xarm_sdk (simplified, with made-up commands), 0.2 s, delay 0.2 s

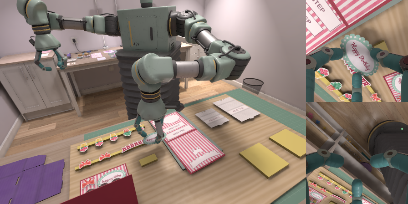R 420 -300 248, 0 0 -100, -87 50 0, 44, tips 0 -30 133, 26 15 132, -25 15 132. L 517 201 76, 1 0 -100, 69 72 0, 49, tips 0 32 146, 28 -17 147, -28 -16 147. Base. Camera 882 365 459, -78 -34 -53, -36 93 -6
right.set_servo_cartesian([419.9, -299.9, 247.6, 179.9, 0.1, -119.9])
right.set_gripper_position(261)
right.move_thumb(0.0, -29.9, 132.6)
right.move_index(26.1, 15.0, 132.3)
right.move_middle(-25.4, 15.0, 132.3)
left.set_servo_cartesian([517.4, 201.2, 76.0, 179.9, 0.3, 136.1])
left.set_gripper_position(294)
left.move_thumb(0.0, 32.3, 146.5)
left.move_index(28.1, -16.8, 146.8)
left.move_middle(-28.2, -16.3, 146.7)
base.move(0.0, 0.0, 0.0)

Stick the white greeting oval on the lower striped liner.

right.set_servo_cartesian([419.6, -299.2, 247.9, 179.9, 0.0, -119.9])
right.set_gripper_position(265)
right.move_thumb(0.0, -29.8, 132.2)
right.move_index(25.9, 15.0, 131.9)
right.move_middle(-25.8, 15.0, 131.9)
left.set_servo_cartesian([388.0, 210.6, 66.4, 180.0, 0.1, 137.3])
left.set_gripper_position(204)
left.move_thumb(0.0, 30.6, 146.0)
left.move_index(25.4, -15.1, 146.9)
left.move_middle(-25.5, -15.1, 146.8)
base.move(0.0, 0.1, 0.0)
